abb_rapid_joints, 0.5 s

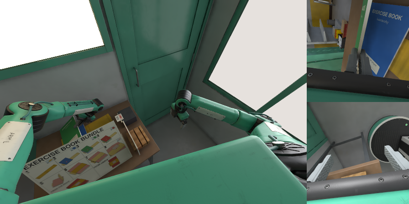R joints 29 51 -48 124 -124 100 -43, 430 -254 179, 0 0 -100, -98 -17 1, 110. L joints 76 20 -131 54 78 -101 66, 597 419 98, -38 80 -46, 19 -42 -89, 5. Torso joints 822. Base. Head -15 50. Camera 130 -20 788, 61 -16 -77, -25 -97 0
T_ROB_R: MoveAbsJ [29.4,50.9,-48.0,124.3,-124.1,99.7,-43.2], vmax, fine, tool0;
T_ROB_R: g_MoveTo 110.0;
T_ROB_L: MoveAbsJ [75.5,20.4,-131.1,54.3,78.4,-101.2,66.4], vmax, fine, tool0;
T_ROB_L: g_MoveTo 5.3;
Set_torso [822.1];
Set_base [0.0,0.0,0.0];
Set_head [-14.5,50.5];

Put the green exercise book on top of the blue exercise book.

T_ROB_L: MoveAbsJ [73.6,19.6,-130.9,52.2,77.6,-100.1,66.0], vmax, fine, tool0;
T_ROB_L: g_MoveTo 0.0;
Set_base [0.1,0.0,0.0];
